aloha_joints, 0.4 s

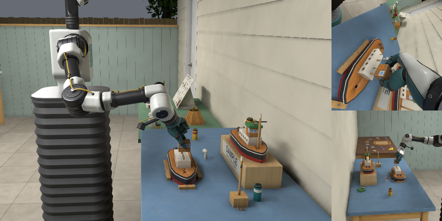R joints 12 57 85 96 -72 -105, 476 -457 137, 53 -3 -84, 5 100 0, 38, tips 16 21 124, 23 74 125, 7 74 125, -10 43 56, -22 42 51. Torso joints 448. Base. Camera 300 -1699 577, 8 97 -24, 100 -8 1
[0.206, 0.993, 1.492, 1.667, -1.264, -1.839, 0.39, 0.016, 0.021, 0.124, 0.023, 0.074, 0.125, 0.007, 0.074, 0.125, -0.010, 0.043, 0.056, -0.022, 0.042, 0.051, 0.448, 0.000, 0.000, 0.000]

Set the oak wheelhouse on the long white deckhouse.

[0.213, 0.953, 1.460, 1.647, -1.285, -1.887, 0.24, 0.017, 0.055, 0.112, 0.022, 0.055, 0.120, 0.006, 0.058, 0.120, -0.010, 0.043, 0.055, -0.021, 0.042, 0.051, 0.448, 0.000, 0.000, -0.001]
